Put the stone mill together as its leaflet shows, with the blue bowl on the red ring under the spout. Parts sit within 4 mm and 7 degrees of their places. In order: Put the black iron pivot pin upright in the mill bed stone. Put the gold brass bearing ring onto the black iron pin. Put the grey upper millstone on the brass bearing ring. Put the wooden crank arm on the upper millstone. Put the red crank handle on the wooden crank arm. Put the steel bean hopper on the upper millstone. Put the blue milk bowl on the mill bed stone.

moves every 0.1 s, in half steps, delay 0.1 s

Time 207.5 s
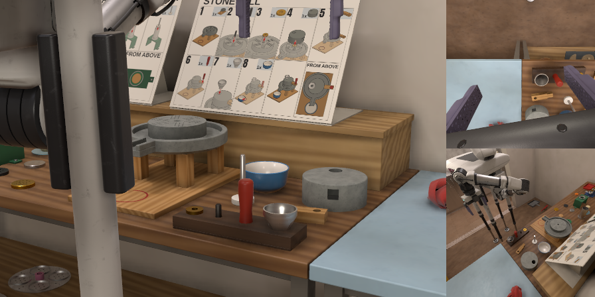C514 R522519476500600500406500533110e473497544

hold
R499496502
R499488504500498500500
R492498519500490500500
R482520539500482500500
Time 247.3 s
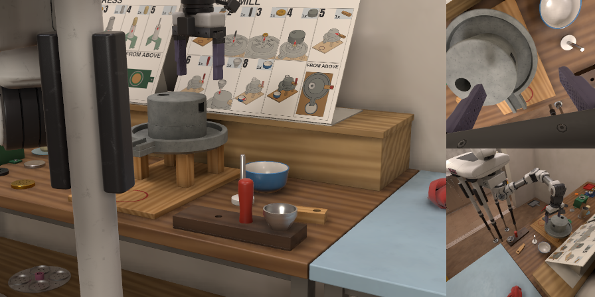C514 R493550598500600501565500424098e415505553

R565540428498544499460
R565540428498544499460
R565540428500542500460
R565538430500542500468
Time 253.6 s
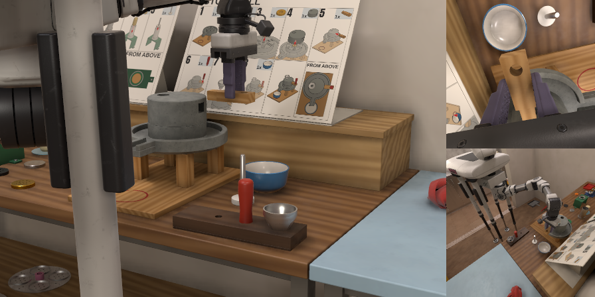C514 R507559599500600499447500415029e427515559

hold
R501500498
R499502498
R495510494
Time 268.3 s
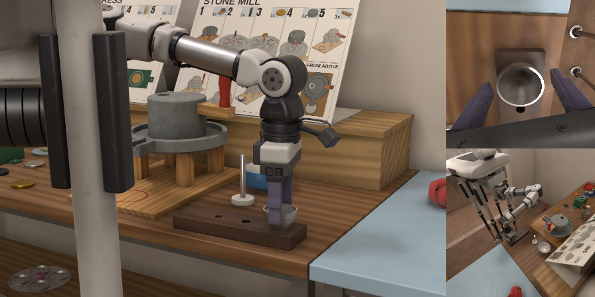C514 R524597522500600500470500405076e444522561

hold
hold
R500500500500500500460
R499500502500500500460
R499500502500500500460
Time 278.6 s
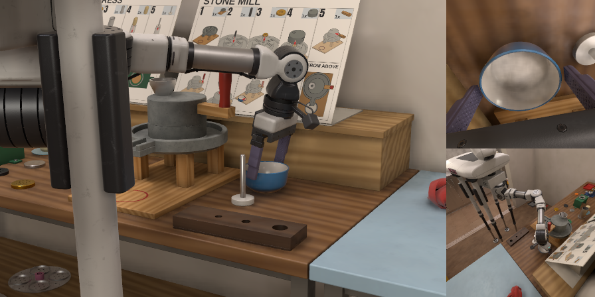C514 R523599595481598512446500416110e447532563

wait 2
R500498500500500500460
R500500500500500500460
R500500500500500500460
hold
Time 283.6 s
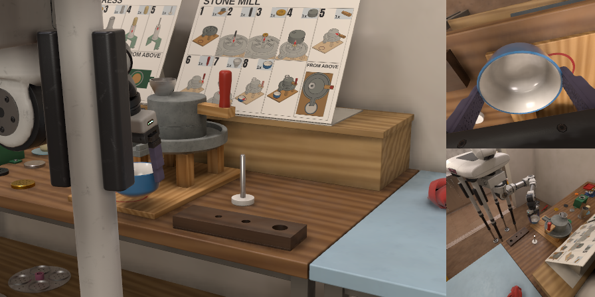C514 R456592563511598519414500551097e363540526

R465518542
R478510546
R492506550
R506502543
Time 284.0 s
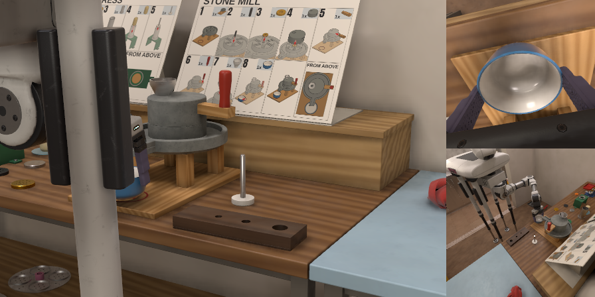C514 R451595572511598518414500551097e362541524

R513502535
R511506520
R504510507
R501506502
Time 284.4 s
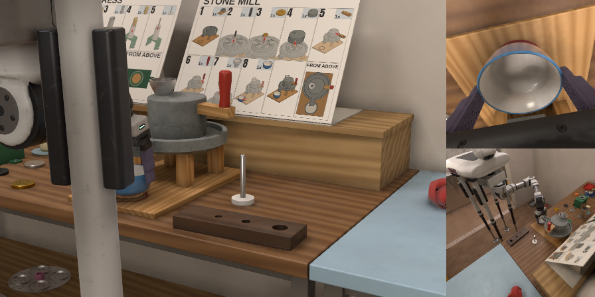C514 R453597578510598518414499551097e365541528

hold
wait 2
R498500499
R498502499
hold
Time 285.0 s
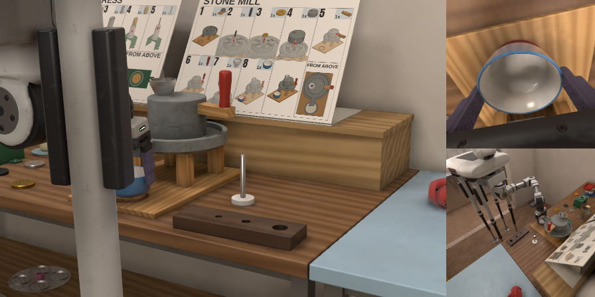C514 R453597578510598518414499551097e365542528

R500502500500500500513
hold
hold
hold
R500500500
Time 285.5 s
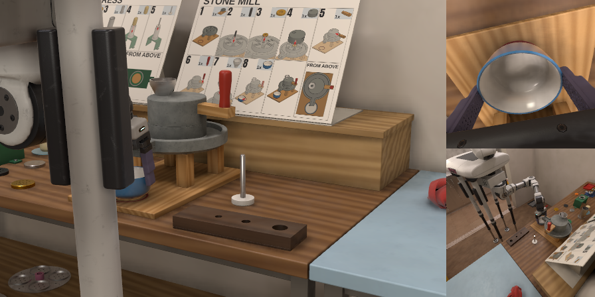C514 R453597578510598519414499551109e365542528

hold
R500498500
R500488500
R500472500
R500444500
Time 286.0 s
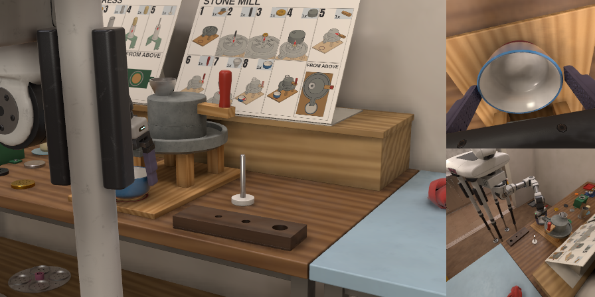C514 R453596578511598519414500551110e365541528

R498420499
R499404498
R495398494
R493404489
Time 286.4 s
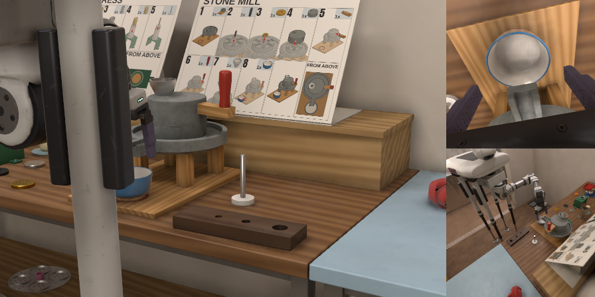C514 R453580578511598519414500551110e365532528

R491414487
R493438489
R494464492
R497484497
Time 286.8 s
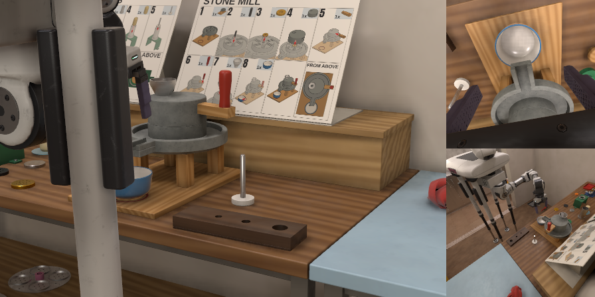C514 R451561575511598519414500551110e365523526

hold
hold
hold
hold
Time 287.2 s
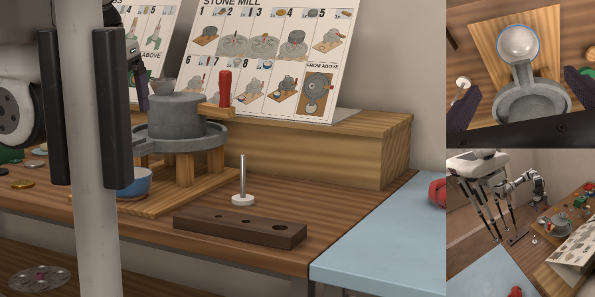C514 R451560575511598518414500551110e365522525

hold
hold
hold
hold
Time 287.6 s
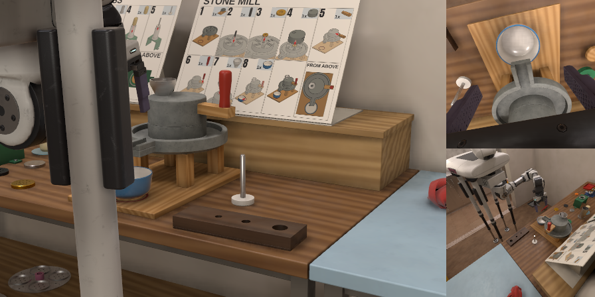C514 R451560575511598518414500551110e365523525

hold
hold
hold
hold
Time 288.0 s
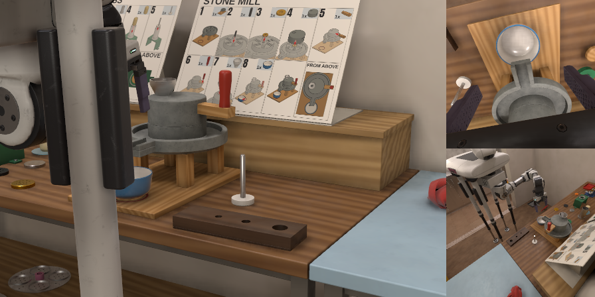C514 R451560575511598518414500551110e365523525

done
